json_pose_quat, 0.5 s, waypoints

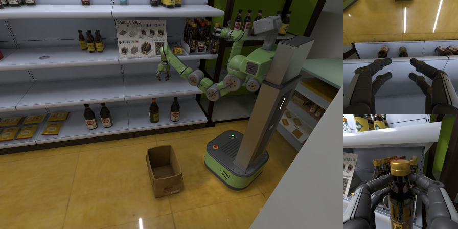R 556 -142 1132, 99 -14 -2, -14 -99 2, 24, tips 18 -20 145, 18 20 145, -18 32 146, -18 -31 146. L 662 340 786, 21 -5 -98, 47 88 6, 38, tips 19 27 146, 18 -28 147, -18 -28 146, -18 27 147. Base. Camera -497 1189 1489, 61 -51 -60, -62 -78 3
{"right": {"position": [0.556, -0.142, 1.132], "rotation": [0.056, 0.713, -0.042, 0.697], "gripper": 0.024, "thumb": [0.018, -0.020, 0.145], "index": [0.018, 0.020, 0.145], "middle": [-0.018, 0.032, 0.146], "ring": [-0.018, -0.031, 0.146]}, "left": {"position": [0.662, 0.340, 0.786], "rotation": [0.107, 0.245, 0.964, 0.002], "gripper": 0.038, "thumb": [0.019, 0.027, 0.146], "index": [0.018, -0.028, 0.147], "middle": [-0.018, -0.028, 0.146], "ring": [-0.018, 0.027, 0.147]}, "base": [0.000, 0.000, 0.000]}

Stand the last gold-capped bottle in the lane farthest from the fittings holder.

{"right": {"position": [0.626, -0.176, 1.134], "rotation": [0.057, 0.708, -0.052, 0.702], "gripper": 0.009, "thumb": [0.019, 0.008, 0.132], "index": [0.017, -0.021, 0.121], "middle": [-0.019, -0.019, 0.118], "ring": [-0.019, 0.020, 0.119]}, "left": {"position": [0.662, 0.339, 0.786], "gripper": 0.039, "middle": [-0.018, -0.028, 0.147]}}
